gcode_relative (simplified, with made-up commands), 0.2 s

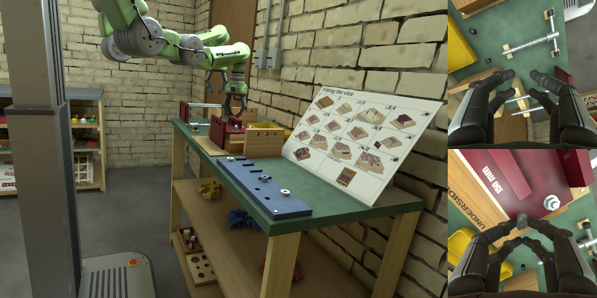R 569 92 954, 1 -1 -100, -85 52 -2, 15, tips 19 -15 147, 18 16 146, -18 6 147, -18 -8 147. L 557 316 1039, 0 0 -100, -94 35 0, 24, tips 18 20 146, 18 -20 147, -18 -20 147, -18 19 146. Base. Camera 92 -975 1153, 37 88 -29, 93 -36 8

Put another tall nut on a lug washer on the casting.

T1 G91 G1 X0.0 Y0.0 Z0.0 A0.0 B0.0 C0.0 S19.2
T1 M100 (thumb) 0.1 -2.2 0.3
T1 M100 (index) 0.0 2.9 0.2
T1 M100 (middle) 0.0 1.5 -0.5
T1 M100 (ring) 0.0 -2.1 0.4
T2 G91 G1 X0.0 Y0.0 Z0.0 A0.0 B0.0 C0.0 S23.4
